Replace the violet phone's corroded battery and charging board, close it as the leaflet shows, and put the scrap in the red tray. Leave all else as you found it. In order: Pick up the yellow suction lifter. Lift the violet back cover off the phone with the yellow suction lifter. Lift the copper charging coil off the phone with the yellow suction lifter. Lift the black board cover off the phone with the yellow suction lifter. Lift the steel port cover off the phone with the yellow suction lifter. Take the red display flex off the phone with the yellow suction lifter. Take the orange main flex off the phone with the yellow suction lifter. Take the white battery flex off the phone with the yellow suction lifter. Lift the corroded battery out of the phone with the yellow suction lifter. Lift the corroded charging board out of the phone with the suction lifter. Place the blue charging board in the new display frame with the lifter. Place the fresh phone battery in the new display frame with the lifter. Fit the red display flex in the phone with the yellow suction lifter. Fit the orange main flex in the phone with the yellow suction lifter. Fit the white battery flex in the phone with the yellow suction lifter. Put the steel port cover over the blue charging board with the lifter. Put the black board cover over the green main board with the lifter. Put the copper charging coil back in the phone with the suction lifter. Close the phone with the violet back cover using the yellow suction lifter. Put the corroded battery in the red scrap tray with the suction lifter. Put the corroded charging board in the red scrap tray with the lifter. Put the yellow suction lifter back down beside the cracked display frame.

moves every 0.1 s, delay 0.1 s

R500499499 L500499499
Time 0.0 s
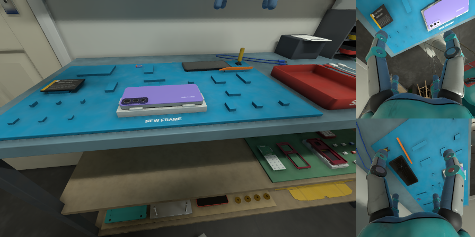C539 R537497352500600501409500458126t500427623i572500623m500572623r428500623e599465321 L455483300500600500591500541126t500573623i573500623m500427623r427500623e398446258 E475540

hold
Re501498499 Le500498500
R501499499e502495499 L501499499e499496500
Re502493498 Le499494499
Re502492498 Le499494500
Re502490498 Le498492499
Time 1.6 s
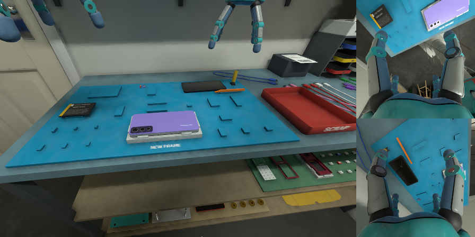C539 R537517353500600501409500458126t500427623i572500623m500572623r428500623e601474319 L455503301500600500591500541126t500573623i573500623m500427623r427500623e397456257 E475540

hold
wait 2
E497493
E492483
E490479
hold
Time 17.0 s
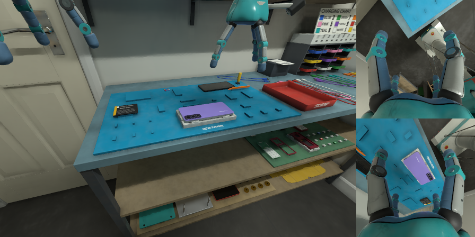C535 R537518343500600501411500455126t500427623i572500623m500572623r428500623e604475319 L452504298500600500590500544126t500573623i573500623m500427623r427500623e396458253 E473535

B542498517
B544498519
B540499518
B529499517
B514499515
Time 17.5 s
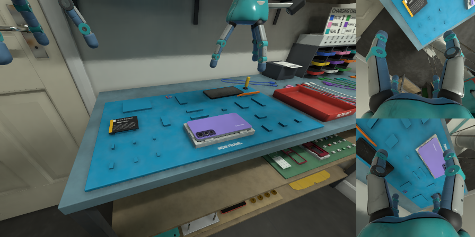C535 R537518343500600500411500455126t500427623i572500623m500572623r428500623e605474318 L452505298501600499590500544126t500573623i573500623m500427623r427500623e396458252 E473535

hold
hold
hold
hold
hold
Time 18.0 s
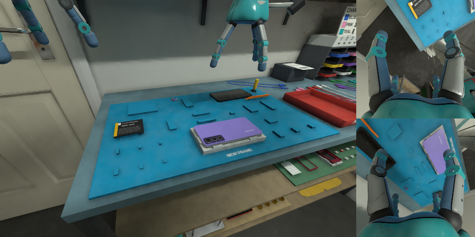C535 R537518343500600501411500455126t500427623i572500623m500572623r428500623e604474319 L452504298500600500590500544126t500573623i573500623m500427623r427500623e395458252 E473535

hold
hold
hold
hold
B500500500
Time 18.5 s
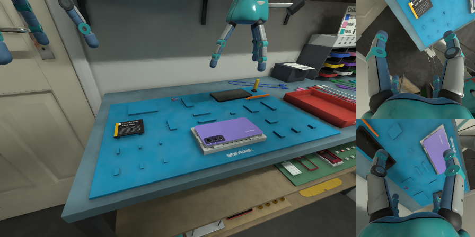C535 R537518343500600501411500455126t500427623i572500623m500572623r428500623e604474319 L452505298500600500590500544126t500573623i573500623m500427623r427500623e396458252 E473535

Lt500488505i493500503m500507503r507500503
Lt500460509i481500507m500519507r519500507
Lt500434503i462500509m500538509r538500509
Lt500419485i452500505m500548505r548500505
Lt500437478i463500502m500537502r537500502
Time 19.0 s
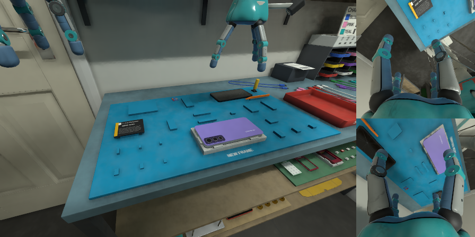C535 R537518343500600501411500455126t500427623i572500623m500572623r428500623e604474319 L452505298500600500590500544101t500551631i564500627m500436627r436500627e396458252 E473535

hold
Li493500499m500507499r507500499
Lt500498498i495500498m500506498r505500498
Lt500505503i492500489m500511489r508500489
Lt500512507i491500473m500509473r509500473
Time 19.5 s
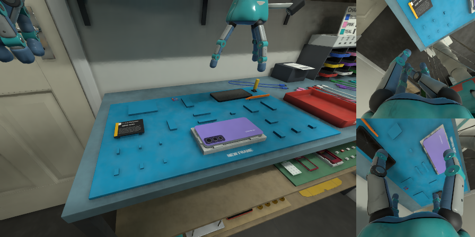C535 R537518343500600501411500455126t500427623i572500623m500572623r428500623e604474319 L452505298500600500590500544000t500480613i522500631m500474632r478500631e396458252 E473535

Lt500520510i500500466m500506464r500500466
Lt500515508i506500473m500503469r494500473
Lt500511506i507500485m500505475r493500485
Lt500505502i504500495m500498493r496500495
Li503500497m500498497r497500497
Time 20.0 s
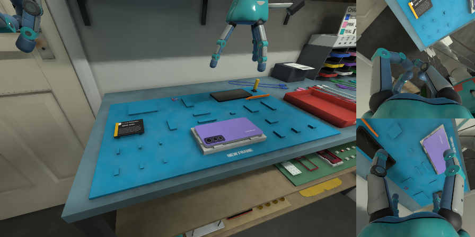C535 R537518343500600501411500455126t500427623i572500623m500572623r428500623e604474319 L452505298500600500590500544000t500496622i517500595m500483595r483500595e396458252 E473535

Rt500503500i497500500m500497500r503500500 L501499499i502500497m500499498r498500497
R504500501500502500500t500512500i488500500m500488500r512500500 L503501500500495500500
R509502504500504500500 L507503502499490499500
R518505510500508500500t500510499i489500499m500489499r511500499 L510505503499486498500
R526508516500512500500t500507499i490500499m500490499r510500499 L511507504499483498500
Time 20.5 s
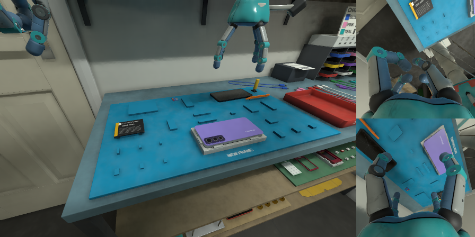C535 R539519344500600501409500458113t500437624i563500624m500563624r437500624e606474318 L453506299501600499586499551005t500500623i519500591m500481591r481500591e397459253 E473535

R532511519500515500500t500506500i489500500m500489500r511500500 L512507504499482498500
R534512520500517500500t500505500i488500500m500488500r512500500 L512507504499482498500
R535513520500517500500t500506500i487500500m500487500r513500500 L512507504499482498500
R535513521500517500500t500507500i488500500m500488500r512500500 L512507504500482498500
R535512521500517500500t500508500i488500500m500488500r512500500 L512507504500482499500
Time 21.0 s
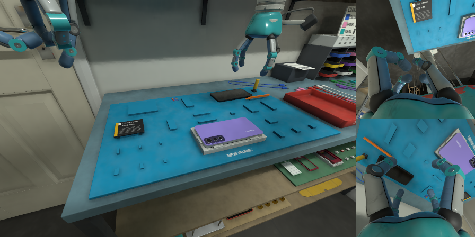C535 R556526355500600500401500485088t500446623i547500623m500547623r453500623e614473312 L460511301506600498564498577005t500500623i519500591m500481591r481500591e401462256 E473535

R535512521501517500500t500509500i488500500m500488500r512500500 L512507504499482498500
R536512521501517500500t500509500i488500500m500488500r512500500 L512507504499482498500
R535512521500517499500t500510500i495500500m500495500r505500500 L512507503499482498500
R532513522500517499500t500512500i495500500m500495500r505500500 L512507504499482498500
R528515524500517500500t500512500i497500500m500497500r503500500 L512507504499482498500
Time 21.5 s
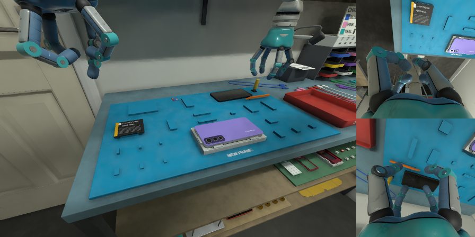C535 R575533367500600500402500518059t500459623i532500623m500532623r468500623e618474309 L466515304509600499534498594005t500500623i519500591m500481591r481500591e405464258 E473535

R521515526500516500500t500502500i495500499m500495499r505500499 L512507504499482498500
R514514526501514500500t500508498i483500495m500483495r517500495 L511507504499482498500
R508512523501512499500t500502499i498500499m500498499r502500499 L511507504499482498500
R504509519500509499500t500511497i489500496m500489496r511500496 L512507504499482498500
R502504511500505500500t500501501i507500502m500507502r493500502 L512507503499482498500
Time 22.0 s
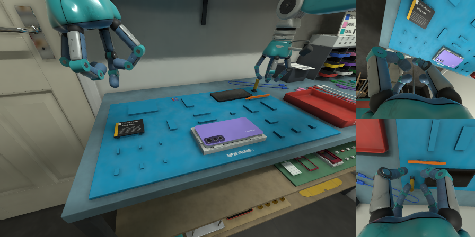C535 R586542381500600500411500545036t500471622i521500621m500521621r479500621e611481313 L473520306513599500499500600005t500500623i519500591m500481591r481500591e409468260 E473535

R501500503501502500500 L512507504500482498500
Ri508500503m500508503r492500503 L512506503500483499500
Rt500498501 L512506503499483499500
L510505503499485498500
L507503502499490498500
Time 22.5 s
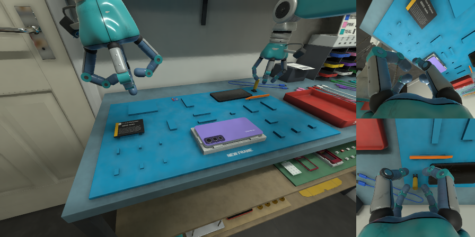C535 R586544384500600500413500549041t500473623i527500623m500527623r473500623e608482315 L479525309516599504466502594005t500500623i519500591m500481591r481500591e414470262 E473535

L503501501500495499500
hold
L501498499
hold
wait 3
L500496498
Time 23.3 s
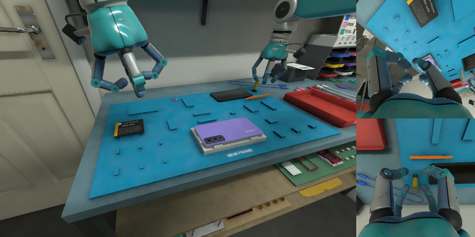C535 R586544384500600500413500549042t500472623i528500623m500528623r472500623e609482315 L481526310517598505457503590005t500500623i519500591m500481591r481500591e415471263 E473535

hold
hold
hold
R498499509 L503501500499494498500
R495500519 L505504501498489495500
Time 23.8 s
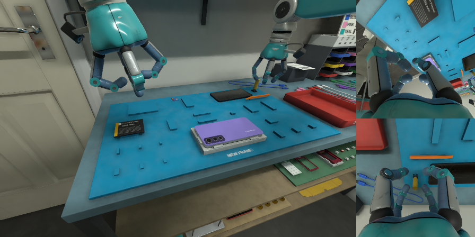C535 R586544384500600500413500549042t500472623i528500623m500528623r472500623e609482315 L481526309517598505456503590005t500500623i519500591m500481591r481500591e414471263 E473535

R493503521 L505506501497487493500
R494507518 L505507501496486492500
R497511510 L505506500497485492500
R499513503 L506506500497485492500
R500508500 L506507500497485492500
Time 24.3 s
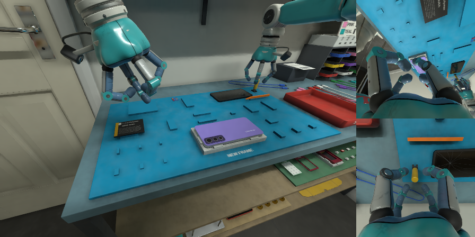C535 R584548393500600500413500549042t500472623i528500623m500528623r472500623e595485322 L485530310530595505435516575005t500500623i519500591m500481591r481500591e413477261 E473535

L506508500497485493500
L505507500497486493500
L505506500497486492500
L506507500497485492500
L506507500497485492500
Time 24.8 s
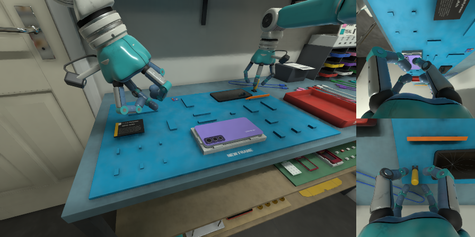C535 R584550393500600500413500549042t500472623i528500623m500528623r472500623e594487322 L488534311540591508422530555005t500500623i519500591m500481591r481500591e410483259 E473535

L505505500497487493500
L504503500498490495500
L503501500499494497500
hold
hold
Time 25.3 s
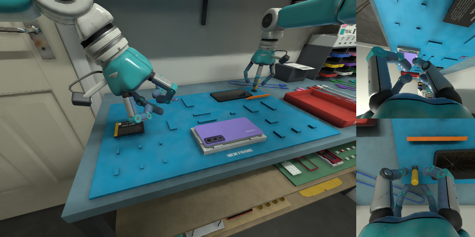C535 R584550393500600500413500549042t500472623i528500623m500528623r472500623e594487322 L490537311548587513416541536005t500500623i519500591m500481591r481500591e409488257 E473535

R501498498t500504500i496500500m500496500r504500500
Rt500505500i495500500m500495500r505500500
Rt500505500i495500500m500495500r505500500
R501498499t500505500i495500500m500495500r505500500
Rt500505500i495500500m500495500r505500500
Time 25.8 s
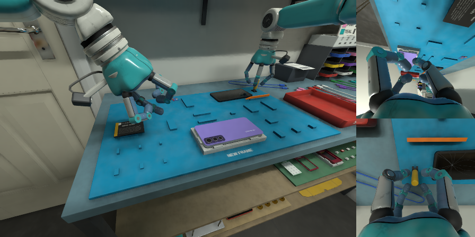C535 R584550393500600500413500549033t500477623i523500623m500523623r477500623e595487322 L490537311548587513416541536005t500500623i519500591m500481591r481500591e409488257 E473535

Rt500505500i495500500m500495500r505500500
Rt500505500i495500500m500495500r505500500
Rt500505500i495500500m500495500r505500500
Rt500505500i495500500m500495500r505500500
Rt500505500i494500500m500494500r506500500
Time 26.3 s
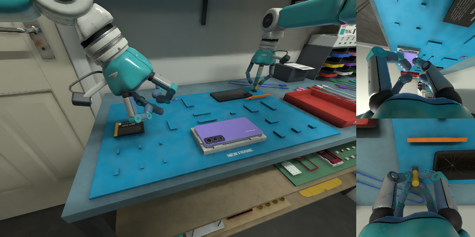C535 R584550393500600500413500549019t500484623i517500623m500517623r483500623e595487321 L490537311548587513416541536005t500500623i519500591m500481591r481500591e409488257 E473535

Rt500505500i494500500m500494500r506500500
Rt500505500i494500500m500494500r506500500
Rt500501500m500498500r506500500
Rt500505497i492500496m500492496r508500496
R500497499t500514491i479500486m500479486r520500486 L501499499499499499500
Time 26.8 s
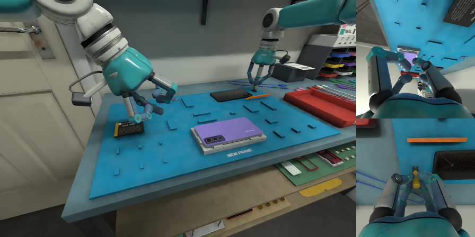C535 R584550393500600500413500549011t500488624i512500625m500513625r488500625e595487322 L490537311548587513416541536005t500500623i519500591m500481591r481500591e409488257 E473535

R501490497502500503500t500523484i469500475m500469475r530500475 L503503500497495495500
R501483492504500505500t500524483i467500472m500467473r532500473 L506508502495490491500
R497485479t500523484i468500474m500468475e536488482 L508509502494488489500
R490490465501500501500r531500475e538488479 L508510502494487488500
R487489458500500501500 L509511503493487488500
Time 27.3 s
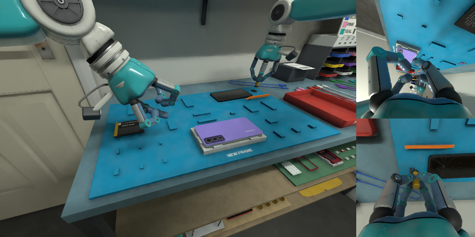C535 R583545386496600504413495549007t500490623i511500623m500511623r490500623e605484317 L493541312558580514419555519005t500500623i519500591m500481591r481500591e409494255 E473535

R485485457 L511511503493487488500
R480487458 L512512503493487488500
R473491457 L513512503492488489500
R468494458 L514512504492489489500
R466496459 L514511503493490490500
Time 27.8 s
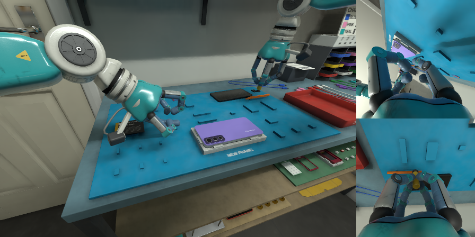C535 R571540363496600505413494549007t500490623i511500623m500511623r490500623e620477307 L500548315570569519432573491005t500500623i519500591m500481591r481500591e412505252 E473535

R465496459 L508506501496494494500
R465496459
R464496459
R464496459
R465496459
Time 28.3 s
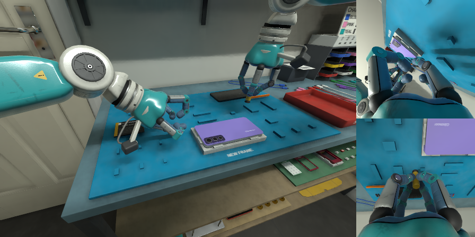C535 R551539341495600505413494549007t500490623i511500623m500511623r490500623e619478307 L503551315574564521438577482005t500500623i519500591m500481591r481500591e415510250 E473535

R465497460
R463499462
R462501465
R468502473
R477503482
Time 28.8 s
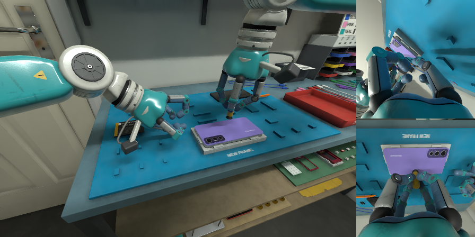C535 R532539322495600504413494549007t500490623i511500623m500511623r490500623e607488315 L503551315574564521438577483005t500500623i519500591m500481591r481500591e415510250 E473535

R489501491
R497499497
hold
hold
hold
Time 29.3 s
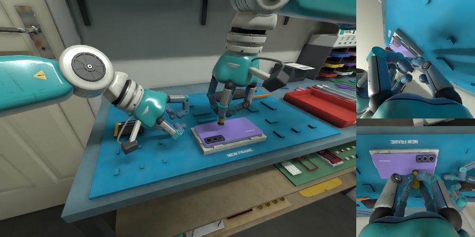C535 R526541317495600504413494549007t500490623i511500623m500511623r490500623e600492317 L503551315574564521438577483005t500500623i519500591m500481591r481500591e415510250 E473535

hold
hold
R501499500
hold
hold
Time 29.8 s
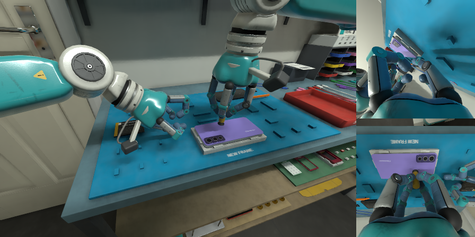C535 R526541317495600504413494549007t500490623i511500623m500511623r490500623e601492317 L503551315574564521438577483005t500500623i519500591m500481591r481500591e415510250 E473535

hold
R499506500497499499500 L507503498
R499513501495499498500 L513507497
R499513501496499499500 L514508498500499501500
R500510500498499500500 L511508498
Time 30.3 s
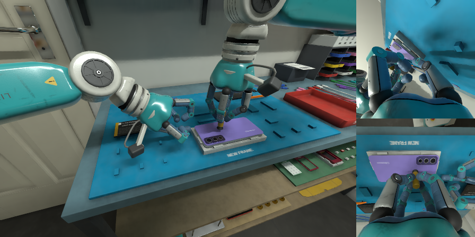C535 R526545318497600499412498548007t500490623i511500623m500511623r490500623e600494317 L506553315574564521438577483005t500500623i519500591m500481591r481500591e417511250 E473535

R500507499499500500500 L509505499
R500505499 L507503500
L505501501
R501505499 L504500501
hold
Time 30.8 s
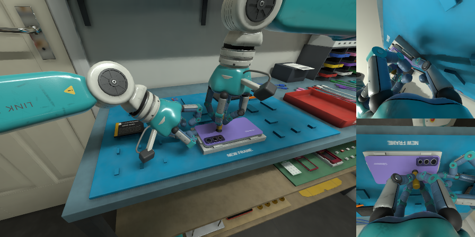C535 R526547318497600498412498548007t500490622i511500623m500511623r490500622e599495317 L510556315573565521438576482005t500499623i519500591m500481591r481500591e421512251 E473535

Lt500501500
hold
hold
Ri468499473 L504499502t500501501
L505499502
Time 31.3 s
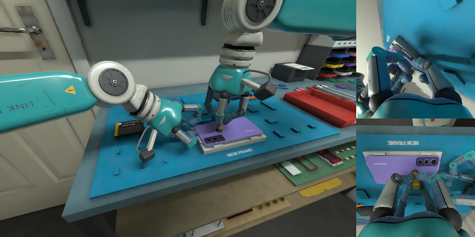C535 R526547318497600498412498548007t500490622i511500623m500511623r490500622e600495317 L510556315573565521438576482005t500500623i519500591m500481591r481500591e422512251 E473535

R501503499 L506498502
R501501500
R501498500
R501495499
R501491499
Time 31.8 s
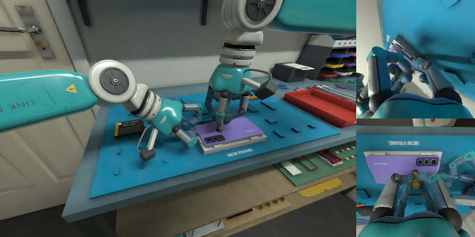C535 R526546318497600498412499548007t500490622i511500623m500511623r490500623e600495317 L510556315573565521437576482005t500500623i519500591m500481591r481500591e422512251 E473535

R501487500
R501490500
Lt500501501
hold
hold
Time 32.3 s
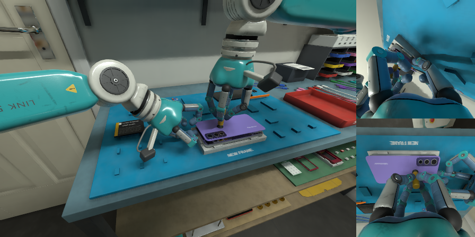C535 R526543318497600498412498548007t500490622i511500623m500511623r490500623e600494317 L510556315573565521437576482006t500500623i519500591m500481591r481500591e422512251 E473535

R505499504
R511499510
R521499519
R529499527e524482491
R535500532
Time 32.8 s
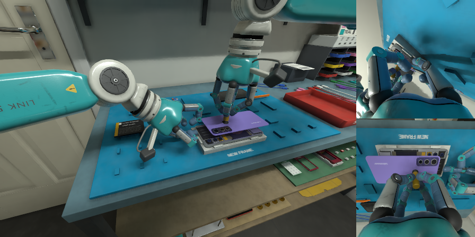C535 R532543324497600498412498548007t500490622i511500623m500511623r490500623e604491316 L510556315573565521437576482006t500500623i519500591m500481591r481500591e422512251 E473535

R538499535
R539500535 Lt500501500
R539500535
R538500535
R536500534
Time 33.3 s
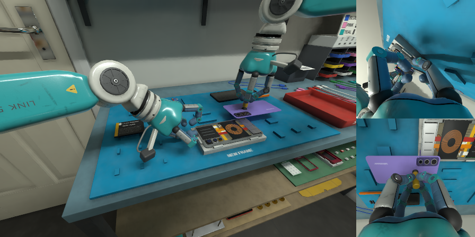C535 R553544343497600498412498548007t500490622i511500623m500511623r490500623e616482310 L510556315573565521437576482006t500500623i519500591m500481591r481500591e422512251 E473535

R530501528
R522504520
R514508512i468499473m501469475r531499475
R508511506
R504511502
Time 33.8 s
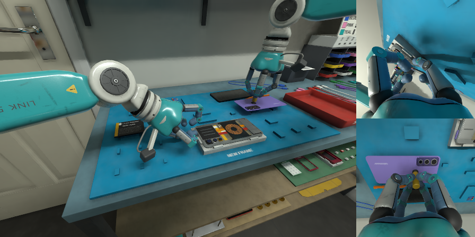C535 R565547355497600498412498548007t500490622i511500623m500511623r490500623e619480308 L510556315573565521437576482006t500500623i519500591m500481591r481500591e422512251 E473535

R501510500
R500509500 Lt500500501
R500507500500500499500
R499506499501500494500i468499473m501469476r530499476
R496506498503500488500 L505500501500500499500
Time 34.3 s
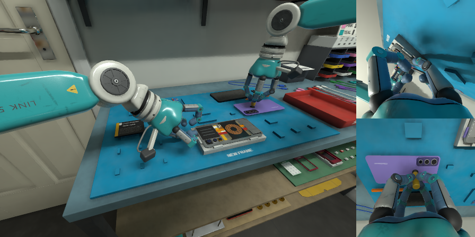C535 R565550356499600499412499548007t500490622i511500623m500511622r490500622e618483308 L510556315573565521437576482006t500500624i519500591m500481591r481500591e422512252 E473535

R495507498504500486500
R494507497504500486500
R494508497504500485500i469500475m500469475r531500475
R494508497503500486500 Lt500501500
R497507498502500491500
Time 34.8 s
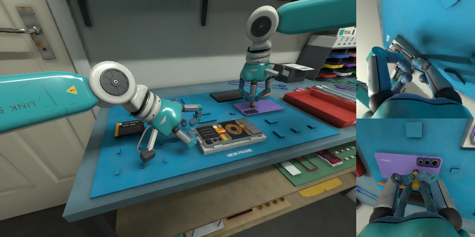C535 R563551355525597507415519549007t500490622i510500622m500510622r490500623e611485314 L510556315573565521438576482005t500500623i519500591m500481591r481500591e422512252 E473535

hold
hold
hold
R501496498499500502500
R499485494498500503500
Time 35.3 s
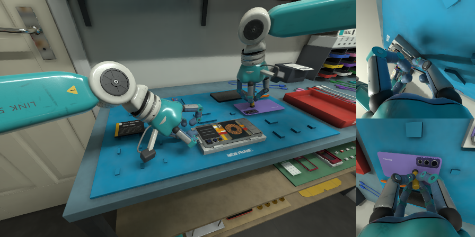C535 R562550355530595508416523549007t500490622i510500622m500511622r490500623e608487315 L510556315573565521438576482005t500500623i519500591m500481591r481500591e422512252 E473535

R491478485498500506500
R482478474498500509500
R476486467497500510500
R473494463496500510500e502499499 Lt500501501
R471498461496500511500e501503499
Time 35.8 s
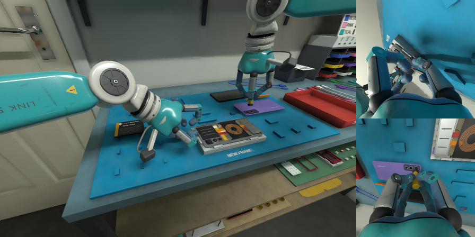C535 R554542344518598504414514548007t500490622i510500622m500511622r490500623e611483314 L510556315573565521438576482005t500500623i519500591m500481591r481500591e422512251 E473535

R472498462497501511500
R474499464497501510500
R477499469497500508500 Lt500502501
R485499479498500506500
R492498488499500504500
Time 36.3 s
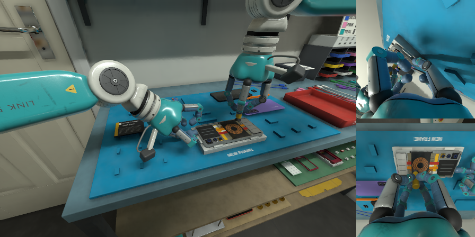C535 R538542323499600498412500548007t500490622i510500622m500511622r490500623e610487313 L510556315573565521438576482005t500500623i519500591m500481591r481500591e422512251 E473535

hold
R500499499
R501499500499500500500
R501499500
hold
